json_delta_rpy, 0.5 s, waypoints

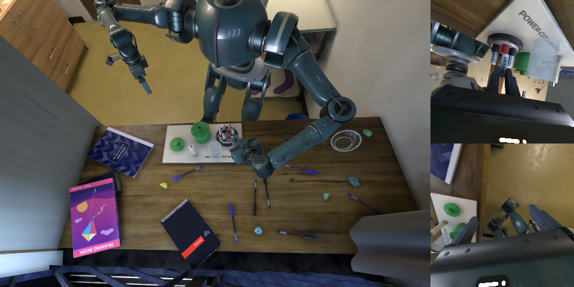R 315 -282 202, 1 0 -100, -65 -76 -1, 110. L 375 171 99, -50 -70 -50, 81 -58 -1, 13. Base. Camera 720 321 839, -36 -26 -90, -43 90 -9

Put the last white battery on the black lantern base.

{"right": {"position": {"x": 0.2, "y": 0.2, "z": 0.2}, "rotation": {"roll": 0.1, "pitch": -0.1, "yaw": 0.1}}, "left": {"position": {"x": -17.4, "y": -24.3, "z": -4.5}, "grip": 0.00}}
